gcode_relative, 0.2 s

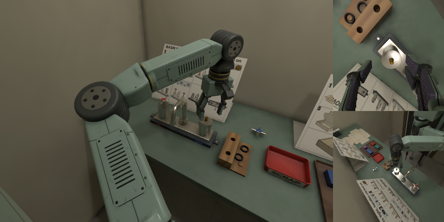R 703 138 141, 1 0 -100, -70 71 0, 69. Base. Head 31 40. Camera 229 44 522, 66 40 -64, 52 -86 0

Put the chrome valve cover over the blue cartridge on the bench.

G91 G1 X-3.1 Y4.5 Z-2.2
